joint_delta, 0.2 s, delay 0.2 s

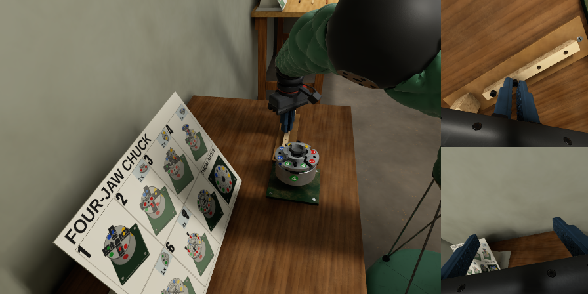R joints 57 76 2 131 -102 82 58, 552 -457 1307, 94 16 -30, 4 -93 -37, 110. L joints 121 0 -113 106 117 -62 33, 561 -250 865, 0 0 -100, 86 50 0, 9. Torso joints 480. Camera 712 543 1416, 6 -79 -61, -100 -2 -8

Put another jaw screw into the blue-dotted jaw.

R506500495499500501500500 L526543487481538477544491 T499
